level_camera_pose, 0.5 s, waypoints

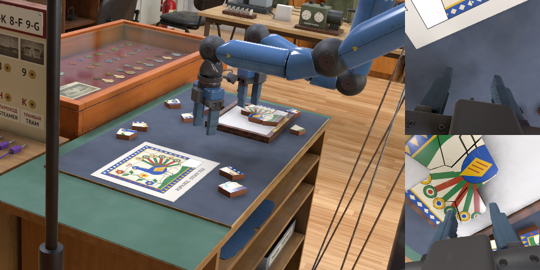R 215 624 1888, 0 100 0, -76 0 -66, 51. L 69 611 1595, 0 100 0, -52 0 85, 61. Base. Camera 687, 4 37 93, 99 -10 0
R554656722500600500424500434051 L517653649500600500448500585061 B500500500

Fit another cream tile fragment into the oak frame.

R540653743500600500403500475071
